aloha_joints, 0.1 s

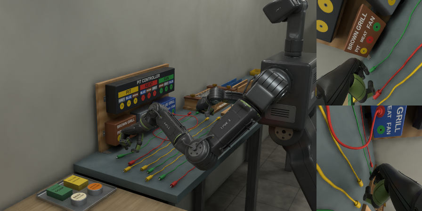R joints 29 38 -38 101 -7 -89 19, 523 -369 37, -1 -70 -71, 100 -3 1, 9, tips 17 30 106, 18 64 107, 6 44 74, -10 40 66, -21 39 59. L joints 34 31 -31 94 11 -77 15, 581 286 37, 9 36 -93, -99 13 -4, 8, tips 18 -30 107, 18 -64 108, 6 -43 74, -9 -40 66, -21 -39 60. Torso joints 469. Base. Camera -276 1438 653, 50 -82 -28, -85 -52 0
[0.585, 0.542, -0.538, 1.645, 0.197, -1.337, 0.257, 0.09, 0.018, -0.030, 0.107, 0.018, -0.064, 0.108, 0.006, -0.043, 0.074, -0.009, -0.040, 0.066, -0.021, -0.039, 0.060, 0.507, 0.662, -0.669, 1.760, -0.131, -1.550, 0.326, 0.09, 0.017, 0.030, 0.106, 0.018, 0.064, 0.107, 0.006, 0.044, 0.074, -0.010, 0.040, 0.066, -0.021, 0.039, 0.059, 0.469, 0.000, 0.000, 0.000]

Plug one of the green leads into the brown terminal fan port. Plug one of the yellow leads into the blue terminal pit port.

[0.605, 0.532, -0.639, 1.652, 0.060, -1.356, 0.215, 0.09, 0.017, -0.030, 0.107, 0.017, -0.065, 0.108, 0.006, -0.043, 0.074, -0.010, -0.040, 0.067, -0.021, -0.039, 0.059, 0.508, 0.661, -0.670, 1.757, -0.131, -1.548, 0.326, 0.09, 0.017, 0.030, 0.106, 0.017, 0.065, 0.107, 0.006, 0.044, 0.074, -0.010, 0.040, 0.066, -0.021, 0.039, 0.059, 0.469, 0.000, 0.000, 0.000]
